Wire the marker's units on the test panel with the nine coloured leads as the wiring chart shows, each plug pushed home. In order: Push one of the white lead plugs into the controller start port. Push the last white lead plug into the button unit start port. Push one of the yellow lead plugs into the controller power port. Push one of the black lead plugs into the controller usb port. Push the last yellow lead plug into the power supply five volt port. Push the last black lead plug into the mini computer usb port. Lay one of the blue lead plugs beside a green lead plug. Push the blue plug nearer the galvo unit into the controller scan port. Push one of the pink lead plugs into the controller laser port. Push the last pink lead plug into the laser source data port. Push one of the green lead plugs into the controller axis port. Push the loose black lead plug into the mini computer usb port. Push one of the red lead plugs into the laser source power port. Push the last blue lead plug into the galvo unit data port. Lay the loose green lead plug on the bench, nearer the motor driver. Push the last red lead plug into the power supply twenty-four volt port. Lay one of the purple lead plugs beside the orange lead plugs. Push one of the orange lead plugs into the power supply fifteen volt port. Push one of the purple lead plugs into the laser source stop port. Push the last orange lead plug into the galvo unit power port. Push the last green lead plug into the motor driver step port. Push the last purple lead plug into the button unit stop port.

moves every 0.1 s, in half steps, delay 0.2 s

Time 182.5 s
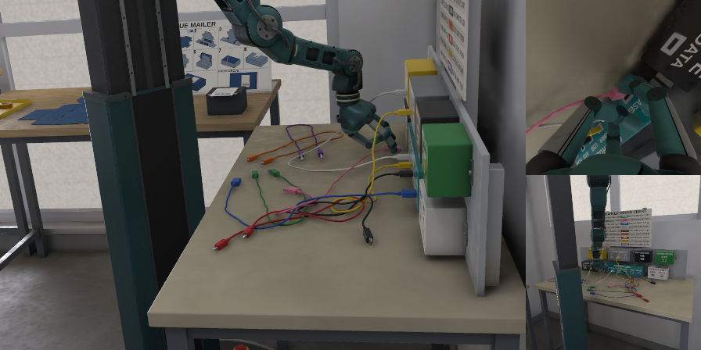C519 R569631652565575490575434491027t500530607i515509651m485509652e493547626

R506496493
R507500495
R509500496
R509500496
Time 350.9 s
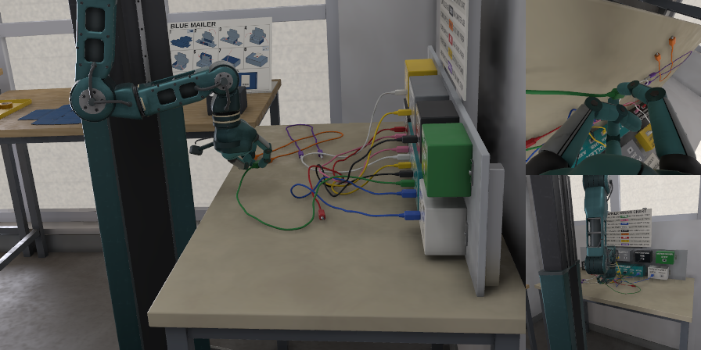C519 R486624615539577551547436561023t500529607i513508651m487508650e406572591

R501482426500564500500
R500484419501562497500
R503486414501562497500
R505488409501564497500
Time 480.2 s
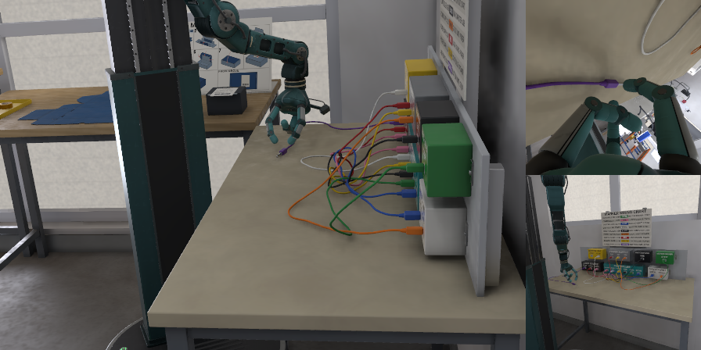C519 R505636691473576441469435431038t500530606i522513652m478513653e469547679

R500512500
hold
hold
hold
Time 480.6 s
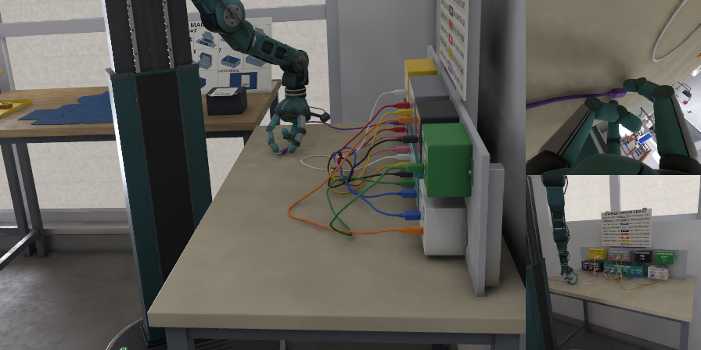C519 R505639692474577441469436430038t500530606i522513652m478513653e472545681

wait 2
Ri490494501m511494500
Ri484491494m517490493
Ri483490492m518490491
Ri481489488m518489488
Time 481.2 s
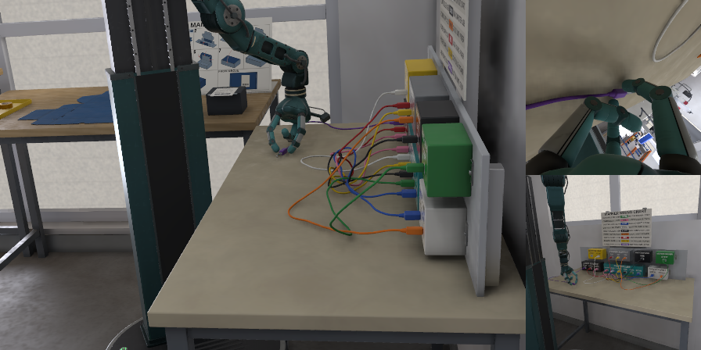C519 R505639691473576441469436430026t500530606i515509652m486508652e472545681

Ri482490488m518490488
Rm518490488
hold
Rt500499499
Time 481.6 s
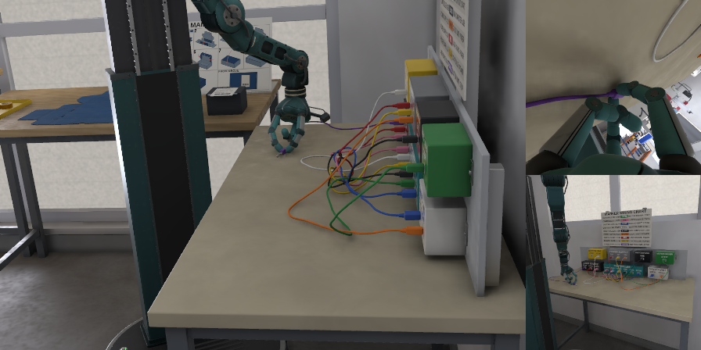C519 R505639691474577441469436430022t500530606i512507650m489507650e472545681

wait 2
R500486500
R503470501500496500500
R515452505497480499500
R528438510494464501500
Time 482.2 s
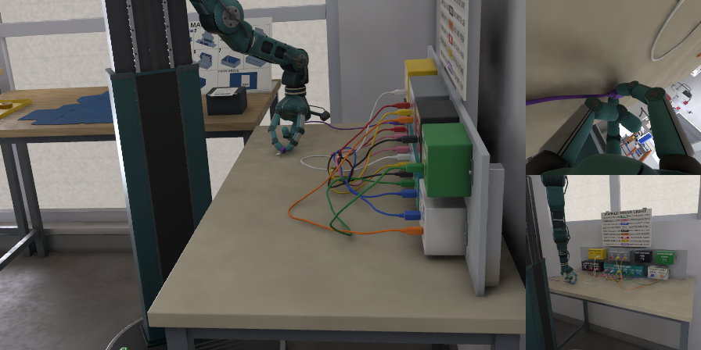C519 R506636692474577441470436430021t500529605i512507650m489507650e469547679

R541440515492450501500
R548450516490442502500
R550454516490440502500
R549454514489440500500
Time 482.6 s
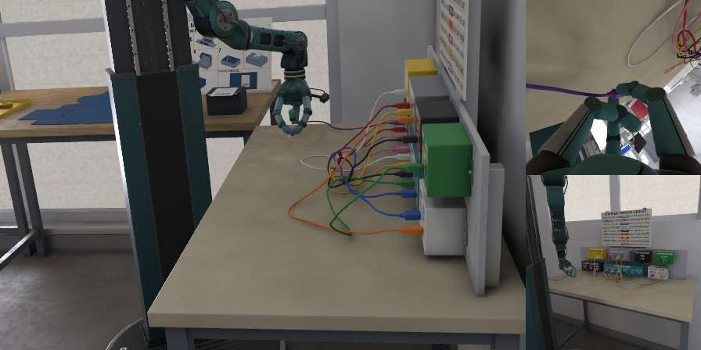C519 R514624694496574433494432427021t500529605i512507650m489507650e468547680

R550456511490440498500
R550458509490438498500
R551460507493438499500
R556464504496440500500
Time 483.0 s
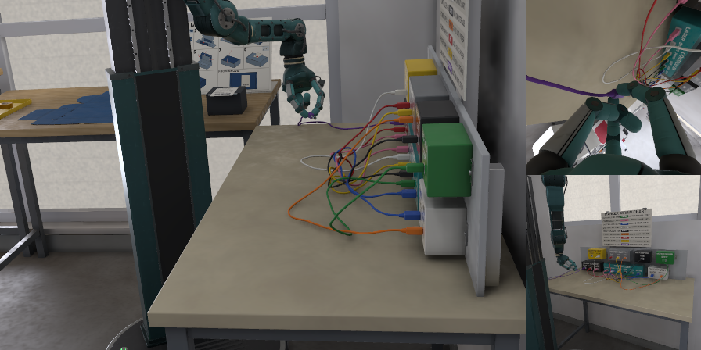C519 R525615697527569433525427436021t500529605i512507650m489507650e466547681

R560470498497440499500
R562472498500440500500
R563476495501440502500
R562476493501442502500
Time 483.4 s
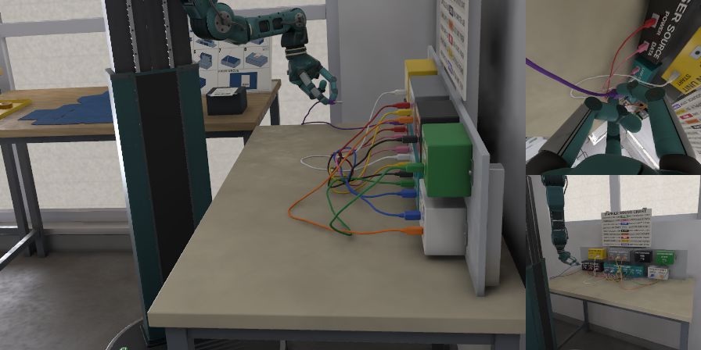C519 R539608698554568450549426453021t500529605i512507650m489507649e465549677

R562478493501442502500
R565478494501444502500
R575480492500450504500
R582484489501456506500
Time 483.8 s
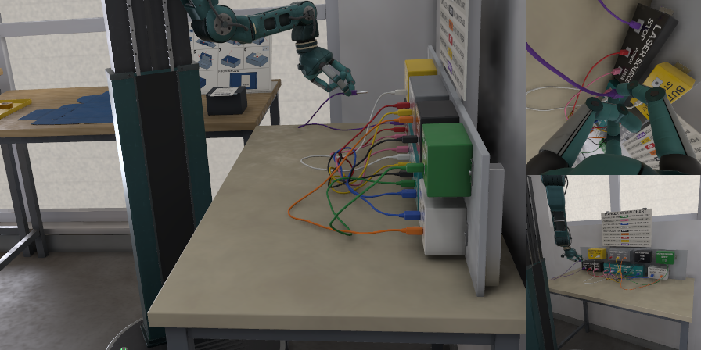C519 R552603697568569476565428477021t500529605i512507650m489507649e468549673

R573492488502472510500
R557496491502488510500
R535498496
R517500499499500503500
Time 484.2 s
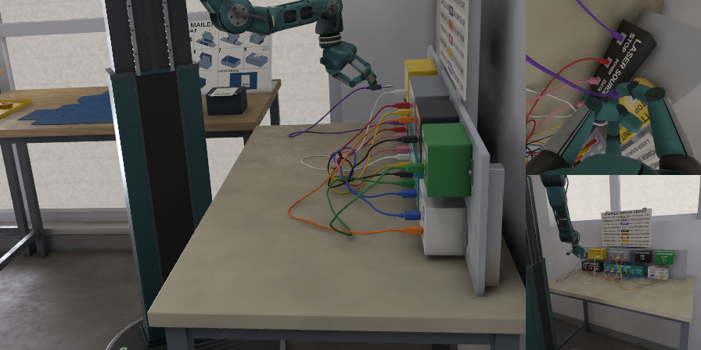C519 R568601696567574492573432491021t500529605i512507650m489507649e481543673

R506500498
hold
hold
R500500500
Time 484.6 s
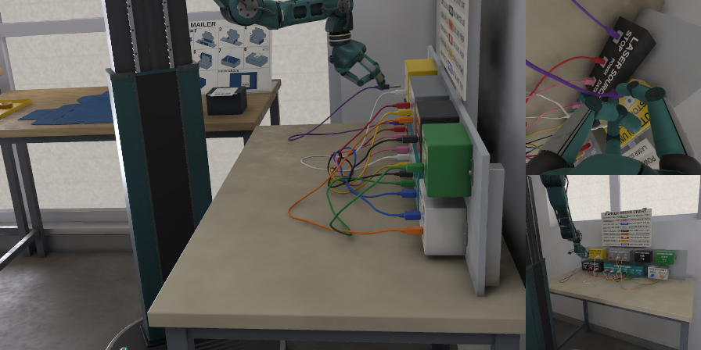C519 R570601695566574491574433492021t500529605i512507650m489507649e484540674

hold
hold
hold
R499498498
R499496494502498499500
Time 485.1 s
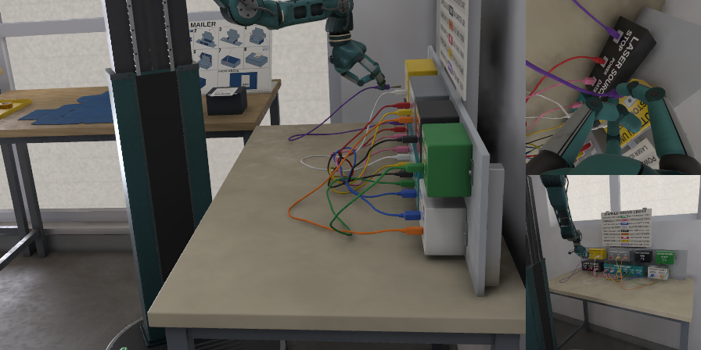C519 R570601696566574491574433492021t500529605i512507650m489507649e484540674

R500496489
R499498487
R500496489
R500494489500498500500
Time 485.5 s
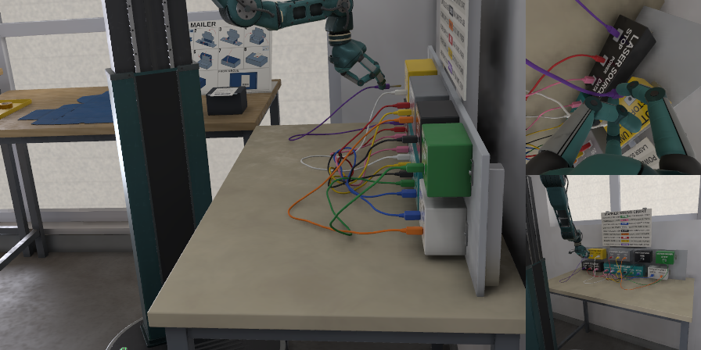C519 R570601694566574493574433492021t500529605i512507650m489507649e483541673

R502494488
R502496488
R502498490
R506498493500498500500
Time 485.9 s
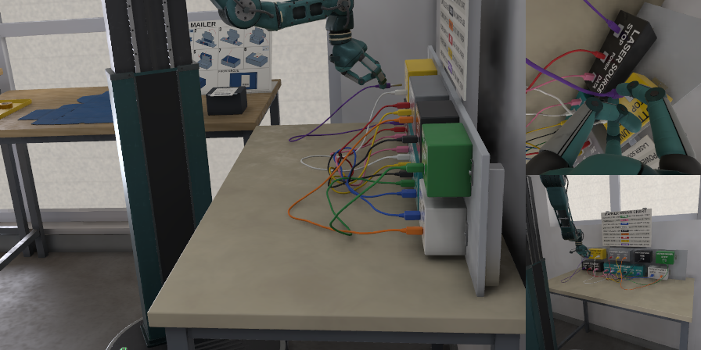C519 R570600692567574493574433492021t500529605i512507650m489507649e483542671

R508500494
R509500496
R510500498
R510498498
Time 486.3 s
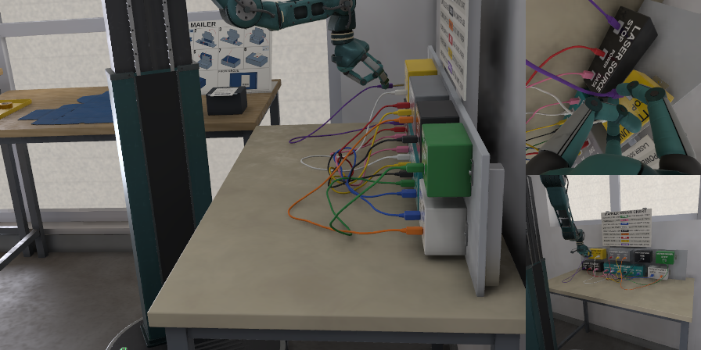C519 R572600690567574494574433493021t500529605i512507650m489507649e484541671

R510500498
R513500499
R513500499
R511498500
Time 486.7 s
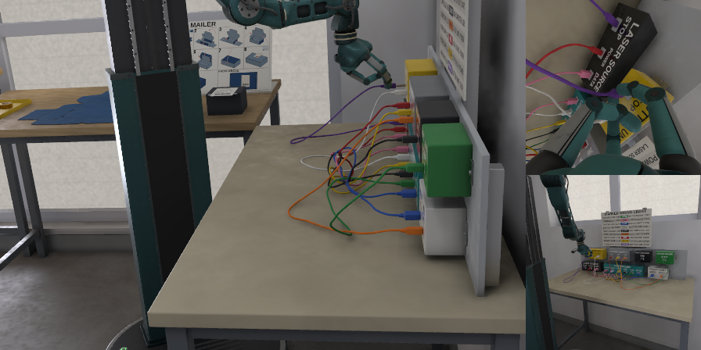C519 R574600690567574494574433493021t500529605i512507650m489506649e486540671

R511498500
R514498498
R517500499
R519500498
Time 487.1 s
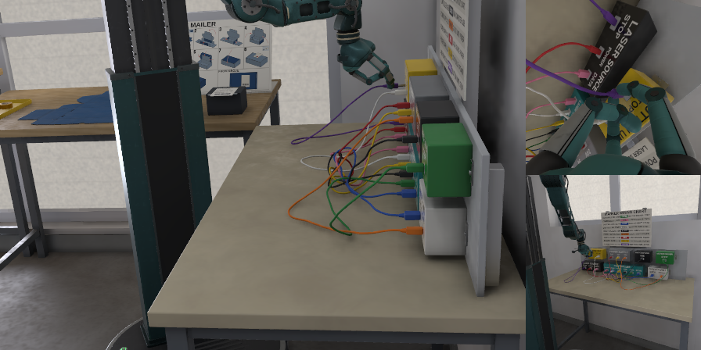C519 R575600690566575494574433493021t500529605i512507650m489506649e488538671

R517500499
R517498499501500497500
R522498500
R523498499t500501501
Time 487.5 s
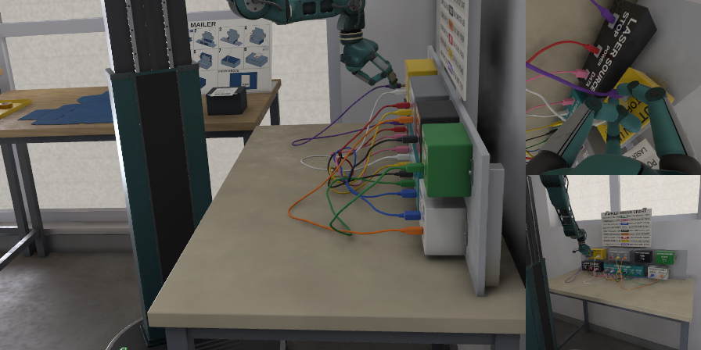C519 R577600689566575494574433493021t500529605i512507650m489506649e490537672

R527498497t500500499
R530498498
R530500498
R526498500
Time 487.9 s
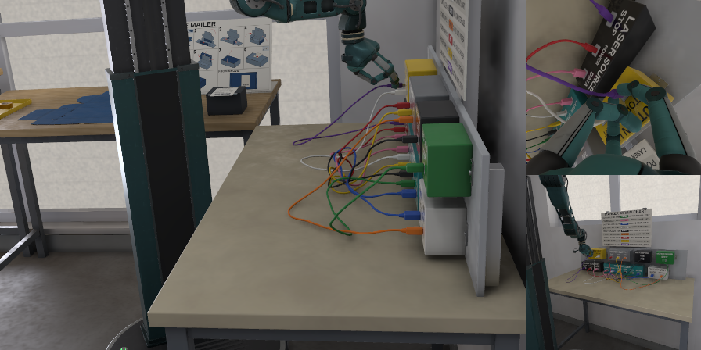C519 R579600689567574494574433493021t500529605i512507649m489506649e492535672

R523498499t500500501
R503500501500500500500
hold
hold
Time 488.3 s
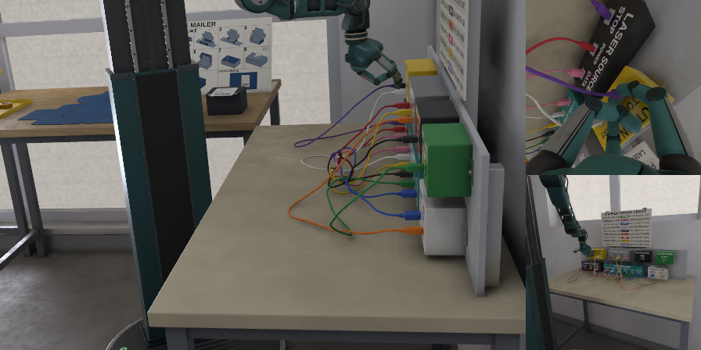C519 R579600689567574494574433493021t500529605i513507649m489506649e493534672

hold
hold
hold
R503498503499500498500
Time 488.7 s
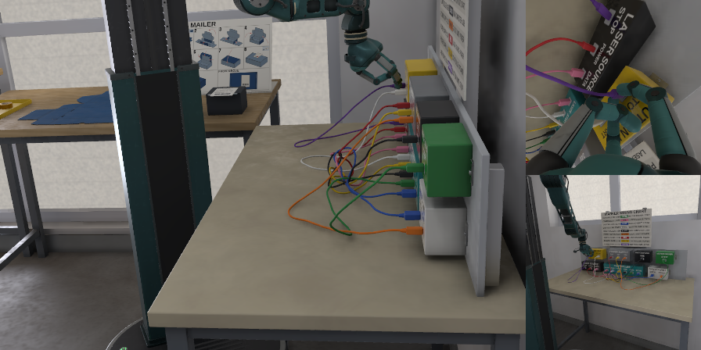C519 R579600689566575494574433493021t500529605i513507649m489506649e492534672

R501498502
hold
hold
Ri499500497m501499497
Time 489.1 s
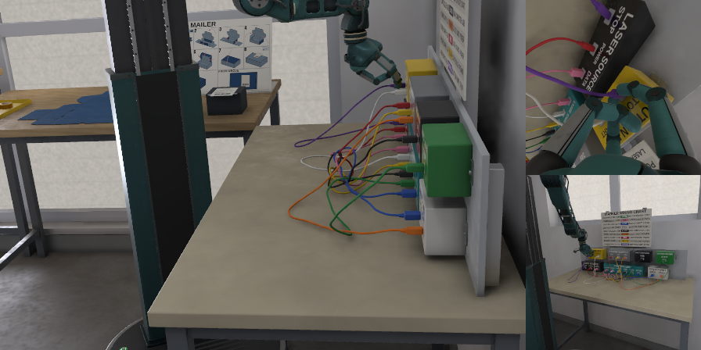C519 R579600689567574493574433493021t500529605i513507649m489506649e492535672

Rt500501501i509505498m491505498
Ri509505498
Ri509505498m491505498
Ri507504502m490506502
Rt500499499i503502504m495503504
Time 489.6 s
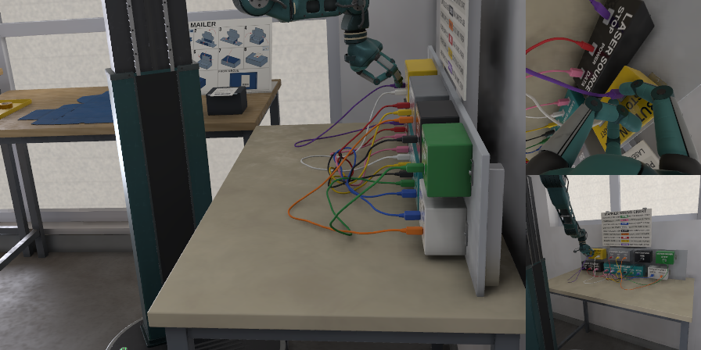C519 R580600689567574493574433493030t500530606i518511647m483510647e492535672

Rt500499498i499499504m500500504
Ri498499503m502499503
Ri498499502m502499502
Rt500500501
